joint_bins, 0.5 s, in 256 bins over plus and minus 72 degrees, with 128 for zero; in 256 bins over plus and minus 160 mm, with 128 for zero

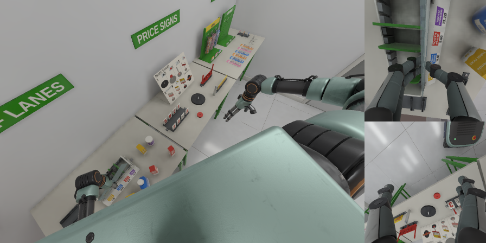R joints -31 88 105 79 -60 -73, 357 -508 291, 0 0 -100, 0 100 0, 126, tips 0 -75 146, 12 74 147, -12 74 147. L joints -15 14 97 13 -78 34, 340 322 97, 6 3 -100, -85 -53 -6, 0, tips 0 6 144, 12 -8 147, -12 -9 146. Torso joints 945. Base. Camera 113 -29 911, 47 -21 -86, -42 -91 0

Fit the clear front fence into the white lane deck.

127 129 128 129 129 128 255 128 128 128 128 128 128 128 128 128 129 126 122 126 133 126 0 128 128 128 128 128 128 128 128 128 128 128 128 128
